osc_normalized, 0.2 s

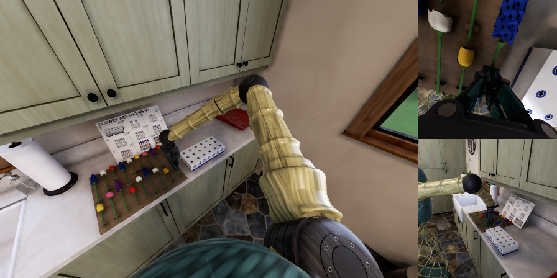R 726 -167 57, -4 -1 -100, 13 -99 0, 5. Base. Camera 124 -46 761, 65 -41 -64, -53 -85 0

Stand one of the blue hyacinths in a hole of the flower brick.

[-0.017, -0.002, 0.168, 0.027, -0.196, 0.000, 1.00, 0.000, 0.000, 0.000]
